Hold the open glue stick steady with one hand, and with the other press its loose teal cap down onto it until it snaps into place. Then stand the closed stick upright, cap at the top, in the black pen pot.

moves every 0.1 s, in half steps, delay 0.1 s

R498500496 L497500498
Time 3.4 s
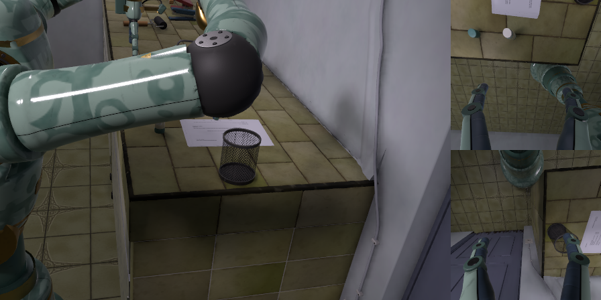C528 R499570423500600500476500597083t500451596i500549597e499536359 L458570489500600500524500403083t500550596i500451597e403554507

R498504496e503514512 L497504498
R497516498e508538516 L497514498e503516500
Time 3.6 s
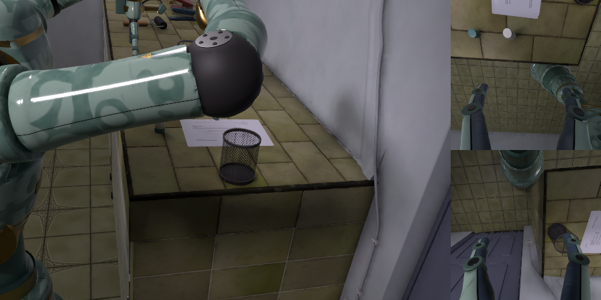C528 R499570423500600500476500597083t500450596i500549597e499536359 L458570489500600500524500403083t500550596i500451597e403554507

R497530498e511562519 L497528498e504534501
R500542497e512574517 L498542496e504546501
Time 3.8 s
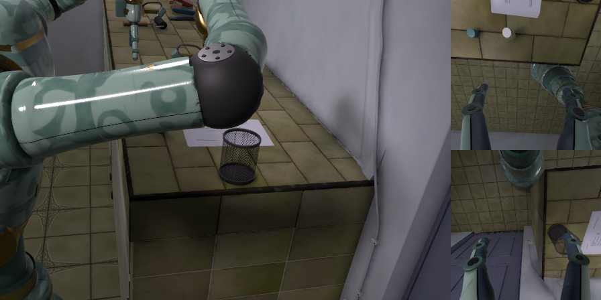C528 R499572423500600500476500597083t500450596i500549597e499539360 L458572489500600500524500403083t500550596i500451597e404556507

R500552497e512578517 L497552495e502552501
R498550496e510572516 L495550496e500546500
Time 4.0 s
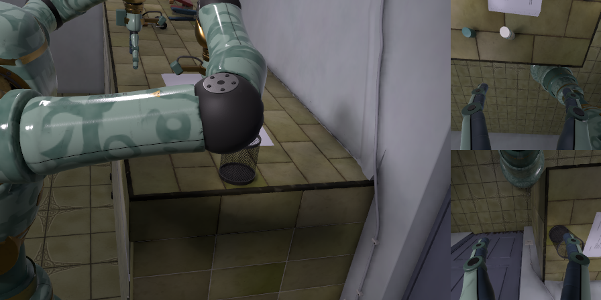C528 R500577423500600500476500597083t500450596i500549597e501547360 L458577489500600500524500403083t500550596i500451597e404561507

R497544498e509562515 L497544498e500538500
R497538498e506552515 L498536496e502530501
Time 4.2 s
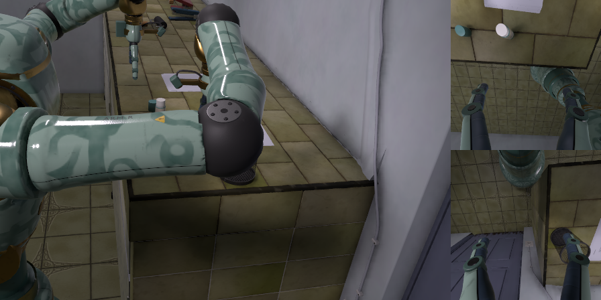C528 R500583423500600500476500597083t500450596i500549597e502555361 L458583489500600500524500403083t500550596i500451597e404567507

R498538496e507552513 L498536496e500530500
R498532496e506548512 L497532498e502528501
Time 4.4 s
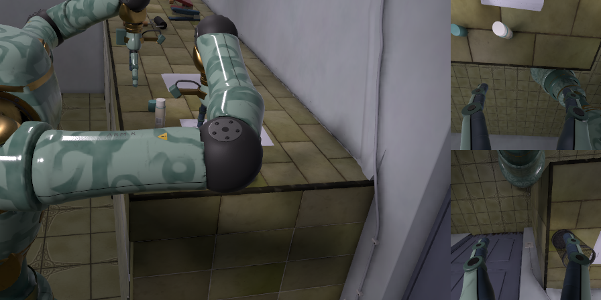C528 R500587423500600500476500597083t500450596i500549597e503560361 L458587489500600500524500403083t500550596i500451597e404571507

R497530498e504544514 L497530498e503528502
R497534498e506546515 L498534496e502530501
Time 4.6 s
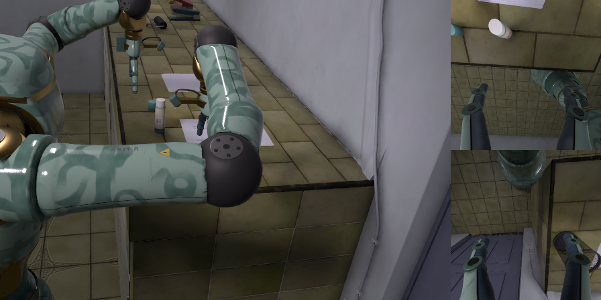C528 R500590423500600500476500597083t500450596i500549597e503565362 L458591489500600500524500403083t500550596i500451597e404574507

R498536496e506548512 L498534496e502530501
R497530498e506544512 L498530496e502528501
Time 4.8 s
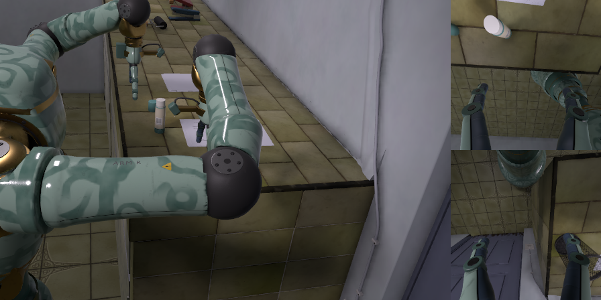C528 R500594423500600500476500597083t500450596i500549597e504570362 L458594489500600500524500403083t500550596i500451597e404578507

R497528498e504542514 L498528496e503528502
R497530498e506542515 L498530496e503528502
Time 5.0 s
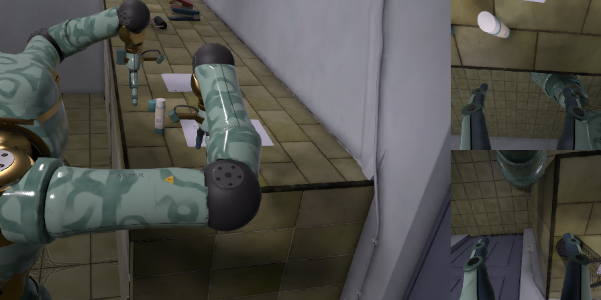C528 R500597423500600500476500597083t500450596i500549597e504575363 L458598489500600500524500403083t500550596i500451597e404581507

R498528496e506546515 L495528496e502530501
R497518495e505540517 L495518496e506524502
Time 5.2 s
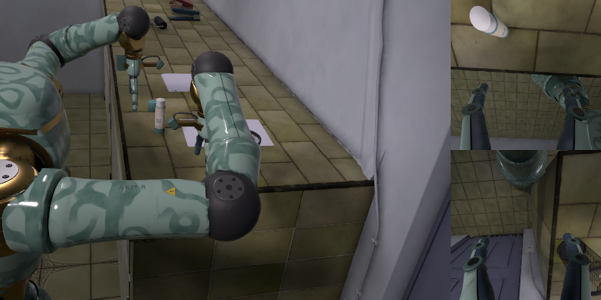C528 R499601423500600500476500597083t500450596i500549597e505579364 L458601489500600500525500403083t500550596i500451597e404585507

Re502522517
R497498498 L498498496
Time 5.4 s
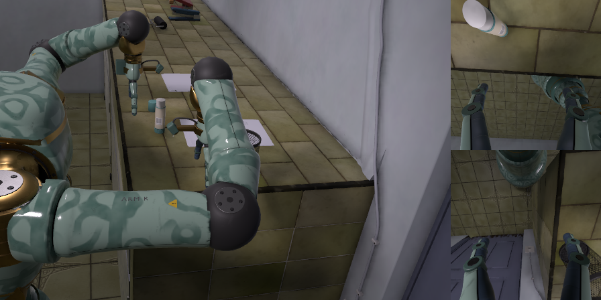C528 R499602423500600500476500597083t500450596i500549597e506584364 L458603489500600500525500403083t500550596i500451597e404588507

hold
hold
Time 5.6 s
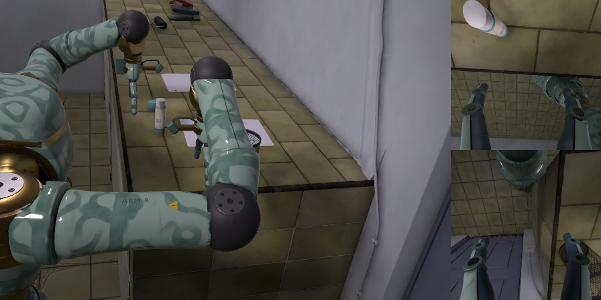C528 R499602423500600500476500597083t500450596i500549597e506584365 L457602489500600500525500403083t500550596i500451597e404588507

hold
R492502514505510509500t500506500i500491500e498494512 L500498510500508497500t500493500i500510500
R485502529513520518500t500512500i500488500e498490512 L500496523499514494500t500488500i500512500
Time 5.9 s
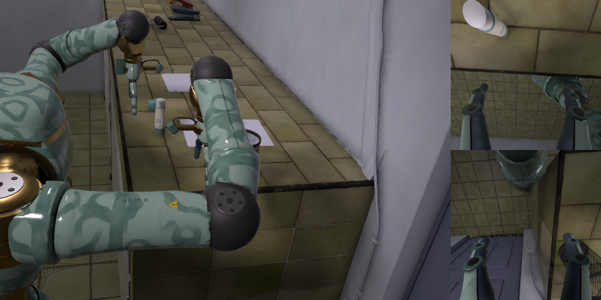C528 R499602423500600500476500597083t500450596i500549597e506584365 L458602489500600500525500403083t500550596i500451597e404588507

R483500538515524522500t500511500i500489500e499490514 L499494530498518493500t500489500i500511500e489504501
R483500538515524522500t500509499i500490499e498496519 L501494531498518493500t500491499i500510499
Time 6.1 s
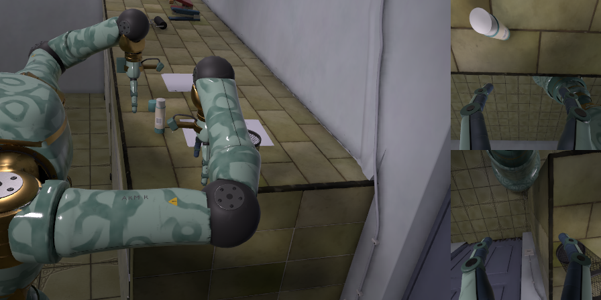C528 R498602426494600504483495598074t500457597i500541597e506583365 L458602492502600500520499402073t500543597i500459597e404589507

R483500538515526522500t500507500i500490500e498504519 L501494534499520492500t500493500i500510500
R481500536515526522500t500505500i500496500 L501492534497520490500t500495500i500504500
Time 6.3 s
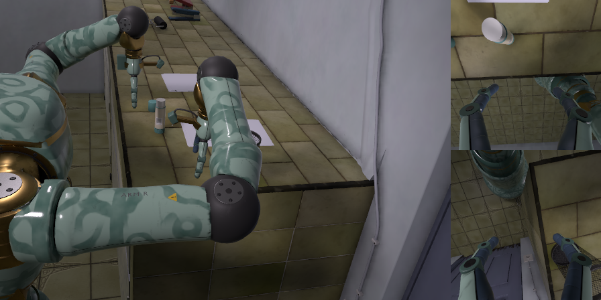C528 R496602431486598511493488599061t500463597i500536597e506582367 L458602495505600499513498401061t500537597i500464597e402589507

R481500536515524522500t500505500i500496500 L499492533496520492500t500495500i500504500
R483500538515524522500t500498500i500494499 L499494533498520493500t500502500i500507499
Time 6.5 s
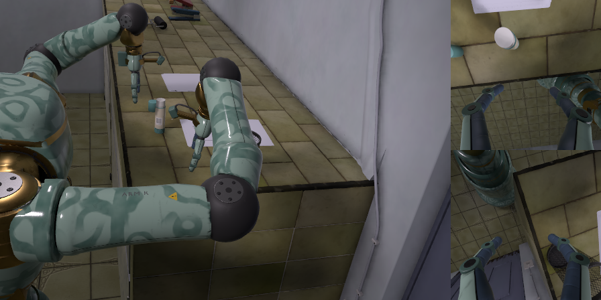C528 R494602435479596518504483598052t500467597i500531597e505583368 L458601499508600497505497400052t500533597i500469597e401590506

R483500538517524524500t500509500i500477495 L501494534499520492500t500490500i500524495
R481502536517524524500t500502500i500499500 L501492534499520492500t500498500i500500501
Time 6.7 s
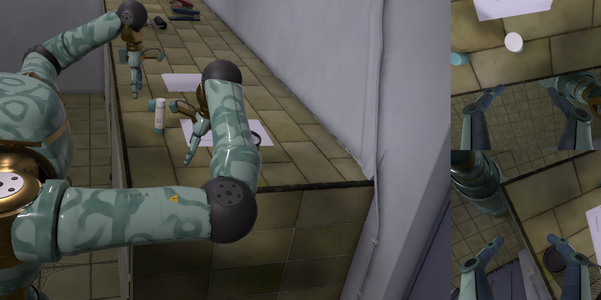C528 R493602440473593525514478597049t500469597i500529597e505586369 L458600503510599495498496400049t500531597i500472597e401591506

R481502536515526522500t500502500i500506501 L501492534499518492500t500498500i500494501
R481500536515526522500 L501494534498518493500
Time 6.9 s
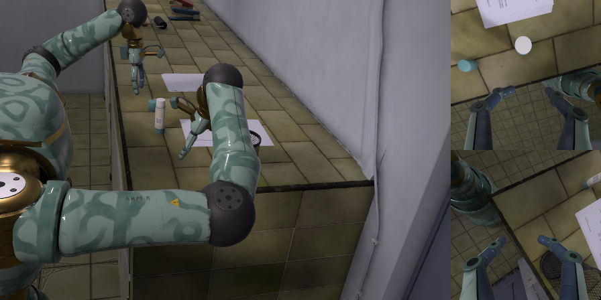C528 R491602444468589533525474593034t500473597i500518595e505588371 L459600507513599494490495401033t500526597i500483595e400591506

R481500536517524521500 L501494534496520492500
R481502536517524521500i500502500 L501492534497520490500
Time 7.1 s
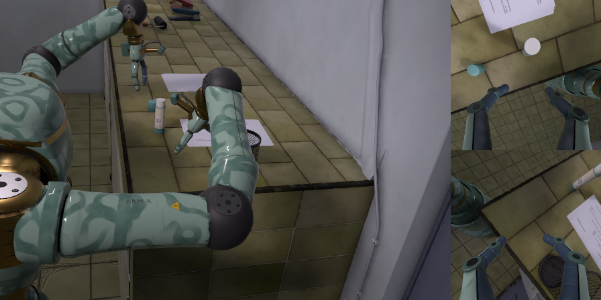C528 R489602449464584541536472589044t500471597i500526597e505591372 L459599511515599492483495402043t500528597i500474597e400591506

R483502538515524522500 L499492533499520492500
R483502538515524522500 L499494533499520492500
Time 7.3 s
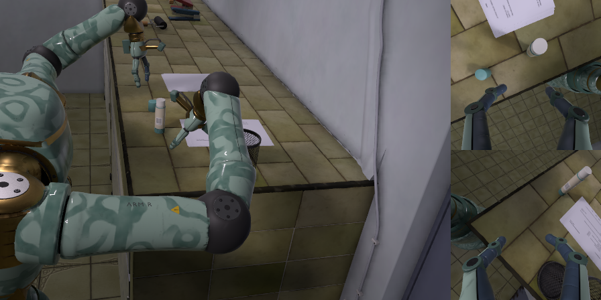C528 R487602453462578549546470584046t500471597i500528597e504594373 L459598515518598490476494403045t500528597i500472597e401591506

R481502536515524522500 L502494532498520493500
R481502536515526522500 L502494532498518493500
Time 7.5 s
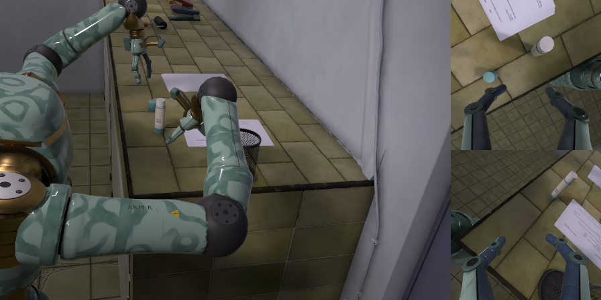C528 R485603458460572557556470577046t500471597i500528597e504596374 L460598519520597488468495405045t500528597i500472597e401591506

R483504538515526522500 L501496534499518492500
R483506538515524522500e491524518 L501500534499520492500
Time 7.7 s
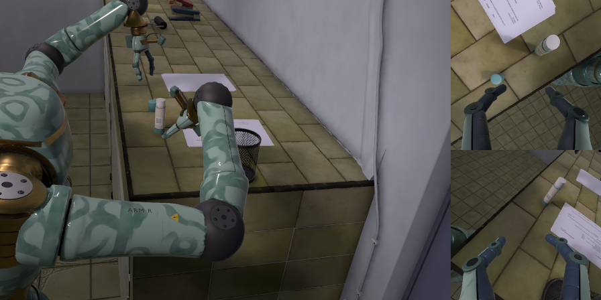C528 R484603462460565564565471570046t500471597i500528597e503599375 L460597523521597485462494408045t500528597i500472597e402590507

R483508538515524522500 L502502532496520492500
R483508538515524522500 L502504532496520492500
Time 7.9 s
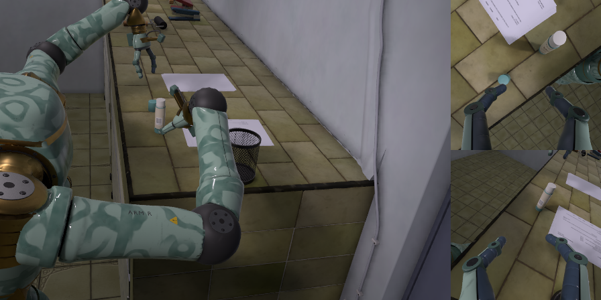C528 R482603467461558571574473562046t500471597i500528597e502602376 L460597527523596483455495411045t500528597i500472597e403589507

R484508539515526522500 L502508532499520492500
R486510537515526522500 L503512531499520492500
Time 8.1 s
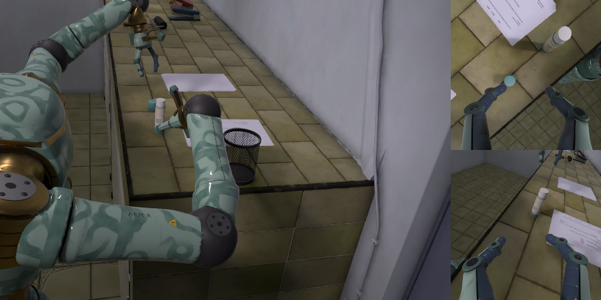C528 R481604471463551578581476554046t500471597i500528597e501605378 L461598531525595480448495415045t500528597i500472597e404587507

R486512537517524521500 L503516528499518492500
R486512537517524521500 L501520524499518492500
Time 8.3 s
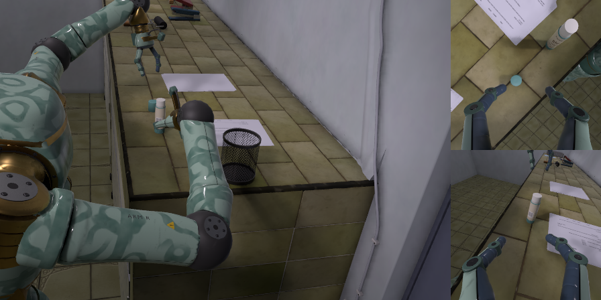C528 R479605476467543584588481544046t500471597i500528597e500608380 L461599535526594478442497419045t500528597i500472597e406586507

R486514537515526522500 L503526518498520493500
R486514537515526522500 L503532512498520493500
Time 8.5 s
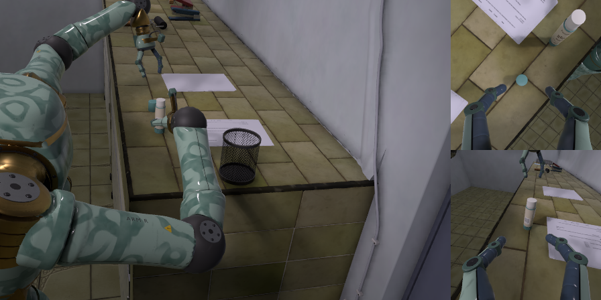C528 R478606480471536589592486535046t500471597i500528597e497612382 L462602538527593475437498423045t500528597i500472597e407585508

R487514538514524521500 L503534505498514493500
R487516538512520520500 L501532498498510496500
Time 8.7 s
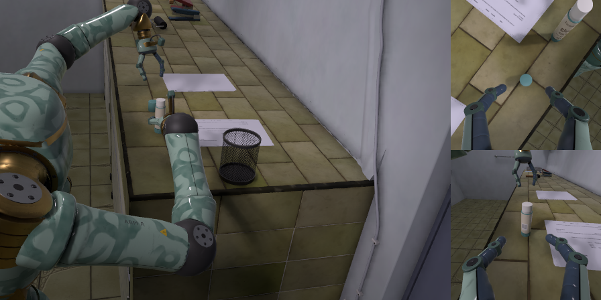C528 R477608485478528593596492526046t500471597i500528597e494617385 L463605540527592472431499428045t500528597i500472597e408585508

R488516534508514512500 L501524496
R490514528 L499516494
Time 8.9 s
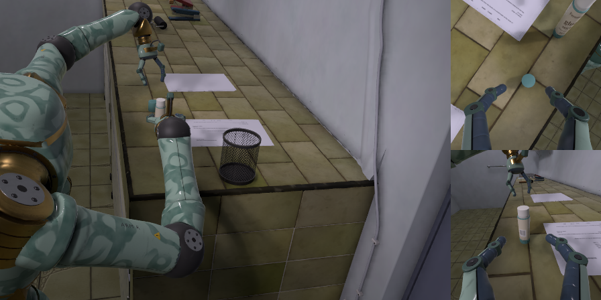C528 R476609489483522596598499518046t500471597i500528597e490621388 L463609541528591471428500430045t500528597i500472597e408585508

R493508518 L498510493
R497504508 L498504493
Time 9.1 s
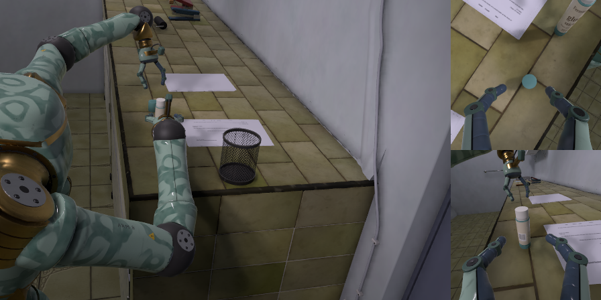C528 R475611493485521597599500515046t500471597i500528597e487623391 L463611541528591470428499431045t500528597i500472597e408586508

R497500500
hold
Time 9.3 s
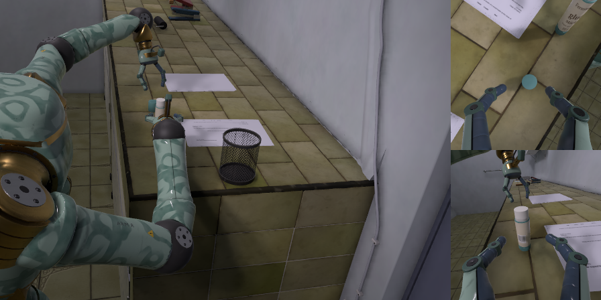C528 R475612494485521597599500515046t500471597i500528597e486623392 L463611540528591470428500431045t500528597i500472597e408586508

R497500498 L497500495
hold
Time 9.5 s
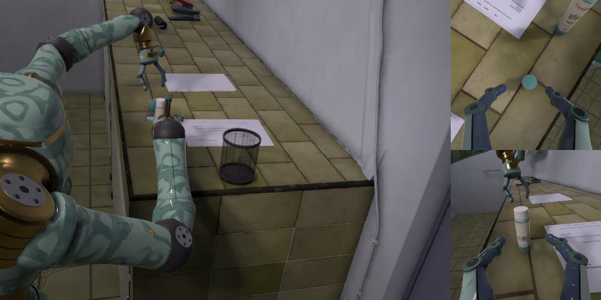C528 R475612494485521597599500515046t500471597i500528597e486623392 L463612540528591470428499431045t500528597i500472597e408586508

hold
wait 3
R495496493 L496496492
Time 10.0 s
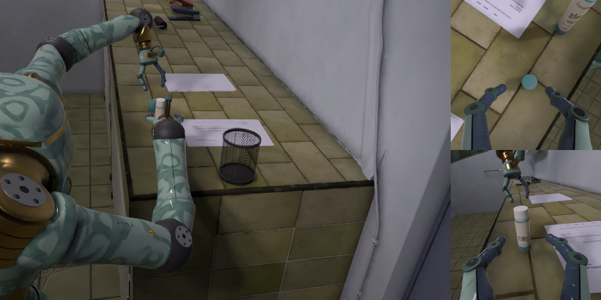C528 R475612495485521597599500515046t500471597i500528597e486623392 L463612540528591470428499431045t500528597i500472597e408586508

L495496491
R495498493
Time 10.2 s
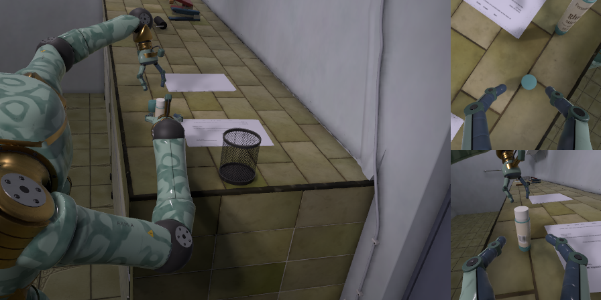C528 R475611494485521597599500515046t500471597i500528597e486623392 L463612540528591470428499431045t500528597i500472597e408586508

hold
hold
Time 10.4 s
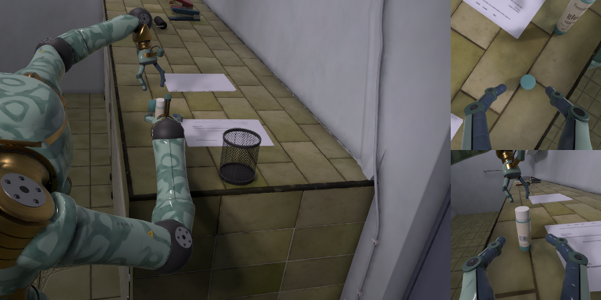C528 R475612494485521597599500515046t500471597i500528597e486623392 L463611540528591470428499431045t500528597i500472597e407586508

hold
R493508509t500505500i500495500 L496514492t500498500i500504500
R487516523e490488525 L496530489t500491499i500514498
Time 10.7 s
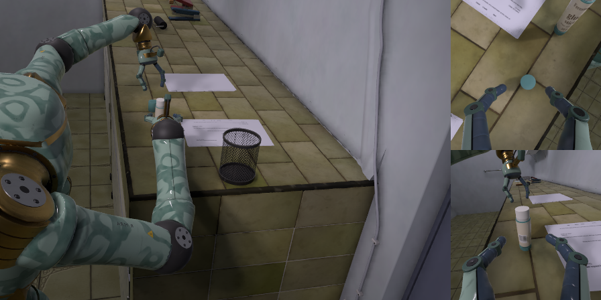C528 R475612494485521597599500515046t500471597i500528597e486623392 L463611540528591470428499431045t500528597i500472597e407586508

R485518534t500502500i500496500 L497542488t500497499i500505499
R487516538t500508498i500487497 L498544486t500489498i500514497
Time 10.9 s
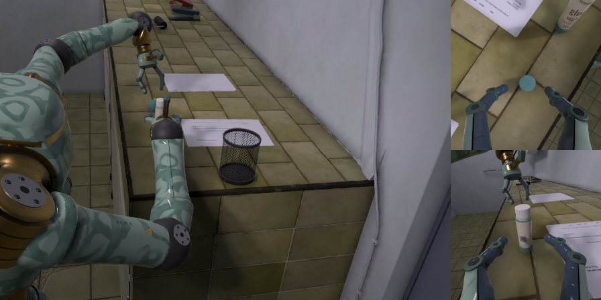C528 R474613497485521597599500515040t500475597i500525597e485623394 L463615539528591470428500431038t500525597i500477597e406588507

R489510532t500504499i500495499 L500538487t500500501i500497501
R490504523t500512497i500485496 L500528490
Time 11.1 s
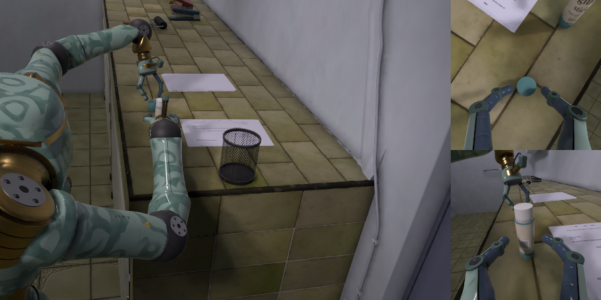C528 R473615501485521597599500515034t500477596i500522596e483621397 L463620538528591470428499431029t500522596i500482596e405589507

R493502509t500498500i500504501 L499514492t500504501i500493502
Rt500496501
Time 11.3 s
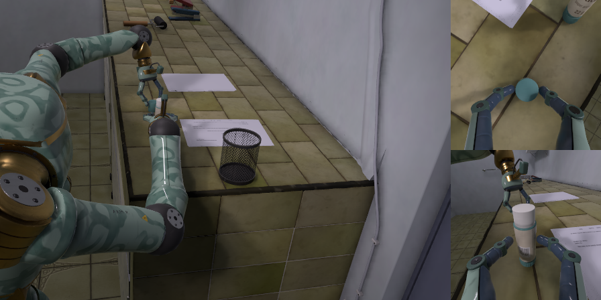C528 R472616504485521597599500515023t500482595i500516595e482620400 L463623538528591471428500431030t500521597i500481596e404590507

Ri500508502 Li500499500
Rt500503501i500497501 Lt500494500i500506500
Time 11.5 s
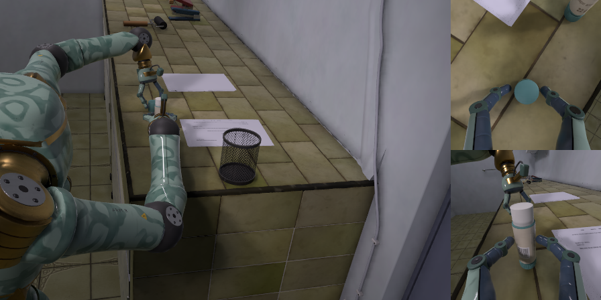C528 R472616505485521597599500515028t500480596i500518596e481620400 L463624538528592471428500431035t500523597i500478597e404590507

Ri500496500 Li500506500
Rt500505500i500495500 Lt500494500i500506500
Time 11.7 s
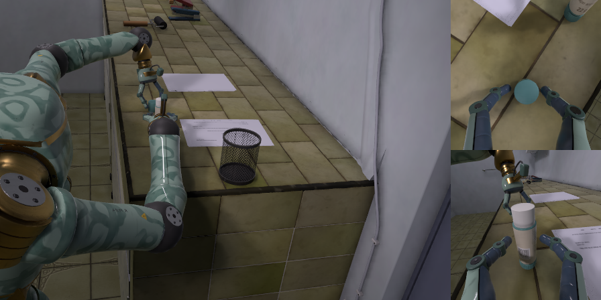C528 R472616505485521597599500515031t500479596i500521597e481620400 L463624538528591471428500431033t500522597i500478597e404590507

Ri500497499 Lt500496499i500505499
Rt500509497i500487496 Lt500489496i500515494
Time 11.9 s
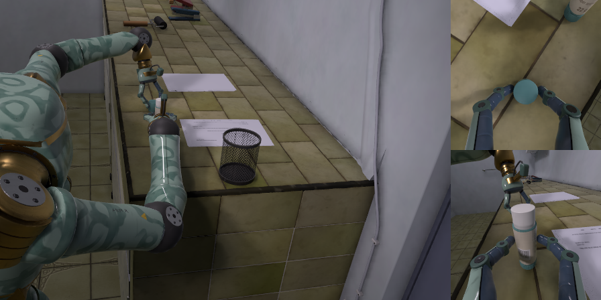C528 R472616505485521597599500515024t500482597i500517597e481620400 L463624538528591470428500431025t500518597i500482597e404590507

Rt500516494i500477490 Lt500489496i500516494
Rt500519491i500473486 Li500514495
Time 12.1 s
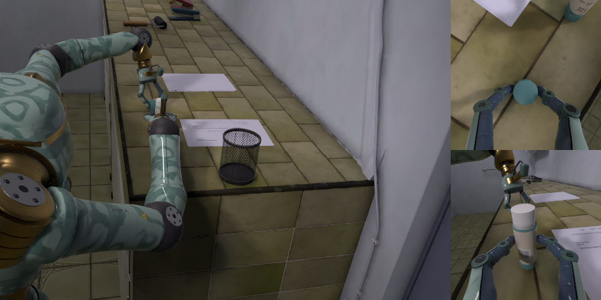C528 R472616505485521597599500515021t500484596i500516596e481620400 L463624538528591470428500431023t500517596i500483597e404590507

Lt500490497i500515495
Rt500519491i500473486 L499492494t500489496i500516494
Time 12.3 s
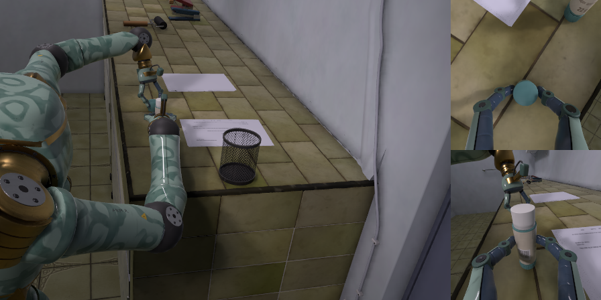C528 R472616505485521597599500515019t500485596i500515596e481620400 L463624538528591470428500431022t500516596i500484596e404590507

L498474496i500517494
L497454495501502498500t500488496
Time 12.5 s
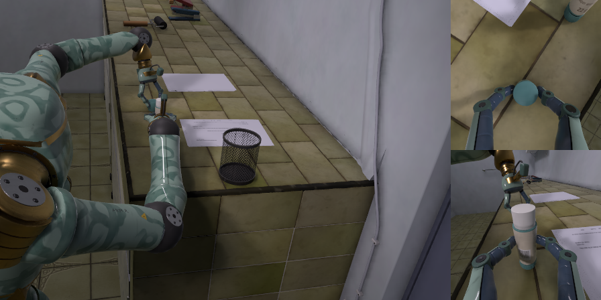C528 R472616505485521597599500515019t500485596i500515596e481620400 L464623538528591470428500431022t500516596i500484596e404590507

L496432492502514494500
L500418487505526491500i500518494
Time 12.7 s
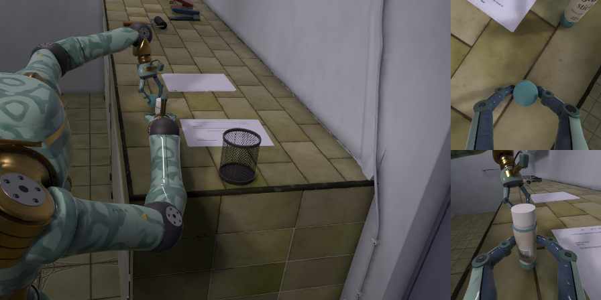C528 R472616505485521597599500515019t500485596i500515596e481620400 L464619538528591471427500431021t500516596i500484596e405589507

L503414474506530489500i500518493
L505418458506532489500
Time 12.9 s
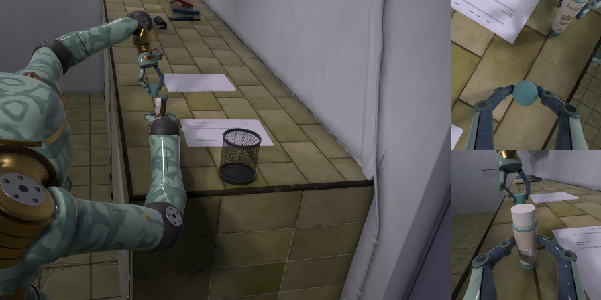C528 R472616505485521597599500515019t500485596i500515596e481620400 L464610537528591470422504438021t500516596i500484596e406587507

L507436437504532488500
L514456419504532488500
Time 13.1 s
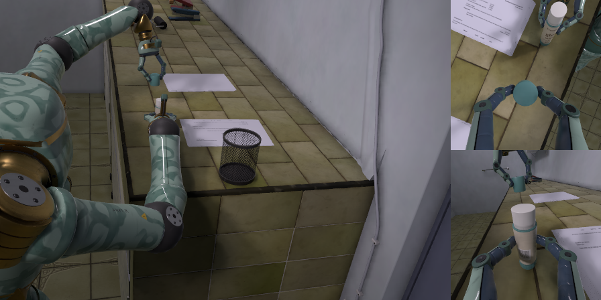C528 R472616505485521597599500515019t500485596i500515596e481620400 L465601533528591468415508448021t500516596i500484597e407585508

L516478410504532488500
L515494407504532488500
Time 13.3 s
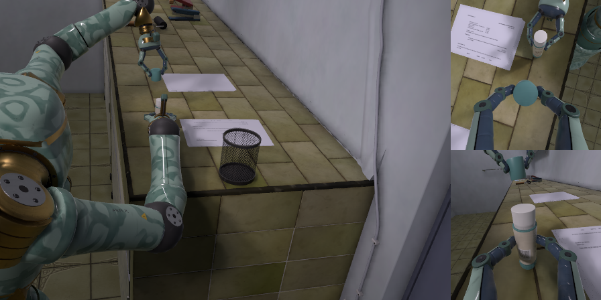C528 R472616505485521597599500515019t500485596i500515596e481620400 L466597525528590467410513458021t500516596i500484596e406586507

L513504416505524491500
L511508432502516494500
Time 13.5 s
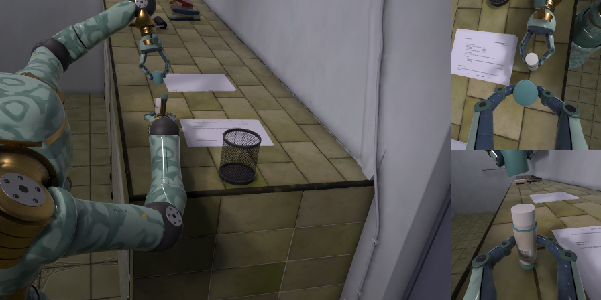C528 R472616505485521597599500515019t500485596i500515596e481620400 L468596516528589465406518470021t500516596i500484596e405587507

L506514454
Re499492507 L502518476e496498499
